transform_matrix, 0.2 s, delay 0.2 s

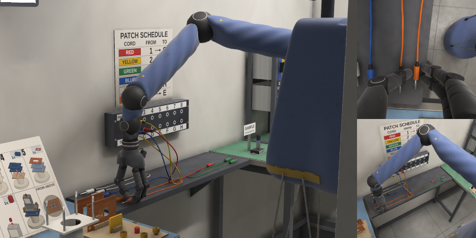R 673 209 842, 0 0 -100, -100 0 0, 20, tips 0 -22 176, 15 21 178, -15 21 178. Base. Camera -635 1636 1481, 60 -78 -18, -79 -61 0
matrix: 0.005 -1.000 -0.001 0.673 -1.000 -0.005 0.001 0.209 -0.001 0.001 -1.000 0.842; gripper: 0.020; thumb: 0.000 -0.022 0.176; index: 0.015 0.021 0.178; middle: -0.015 0.021 0.178
base: 0.000 0.000 0.000

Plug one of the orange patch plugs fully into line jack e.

matrix: 0.005 -1.000 -0.001 0.673 -1.000 -0.005 0.000 0.209 0.000 0.001 -1.000 0.838; gripper: 0.000; thumb: 0.000 -0.016 0.177; index: 0.015 0.012 0.178; middle: -0.015 0.013 0.178
